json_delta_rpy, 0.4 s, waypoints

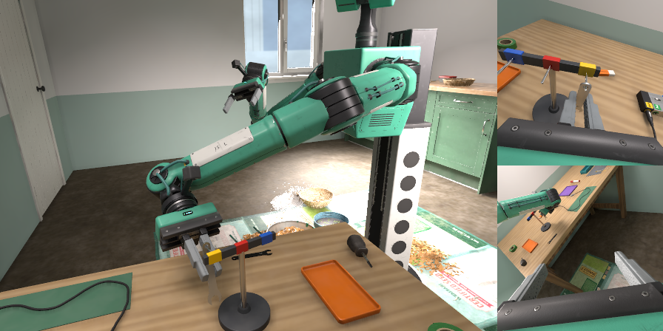R 511 5 272, 42 75 -50, 75 -60 -27, 110. L 643 673 99, -35 83 -43, 92 39 0, 13. Camera 629 1113 430, -12 -94 -33, -99 14 -3

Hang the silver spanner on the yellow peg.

{"right": {"position": {"x": 0.0, "y": -0.1, "z": -0.1}}, "left": {"position": {"x": -1.6, "y": 4.9, "z": -1.7}, "grip": 0.06}}
